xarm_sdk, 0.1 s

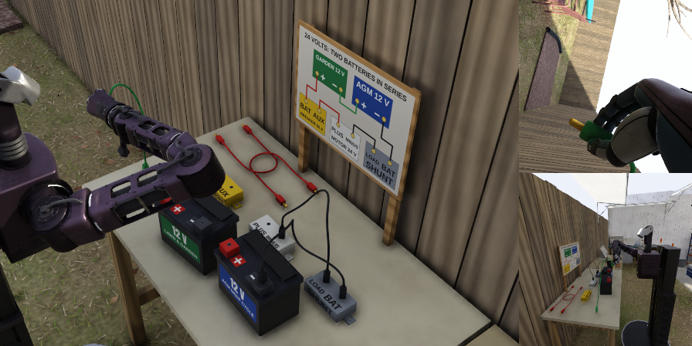R 326 159 1186, 53 75 -40, -70 65 28, 12, tips 14 26 104, 20 51 105, 5 51 105, -9 35 47, -18 35 43. Base. Camera -134 -1171 2115, 44 62 -65, 82 -58 0
arm.set_servo_cartesian([326.4, 158.7, 1185.6, 144.8, 60.9, -164.5])
arm.set_gripper_position(124)
arm.move_thumb(13.6, 26.4, 104.2)
arm.move_index(19.7, 50.8, 105.4)
arm.move_middle(5.5, 50.7, 104.7)
arm.move_ring(-8.8, 35.0, 46.9)
arm.move_little(-18.4, 35.1, 42.7)
base.move(0.0, 0.0, 0.0)

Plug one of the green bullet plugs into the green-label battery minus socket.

arm.set_servo_cartesian([322.4, 101.8, 1156.1, 150.9, 63.7, -152.7])
arm.set_gripper_position(3)
arm.move_thumb(14.8, 47.5, 96.0)
arm.move_index(17.9, 39.1, 101.2)
arm.move_middle(4.8, 41.5, 100.3)
arm.move_ring(-8.5, 34.7, 47.2)
arm.move_little(-18.1, 35.1, 42.6)
base.move(0.1, 0.0, 0.0)
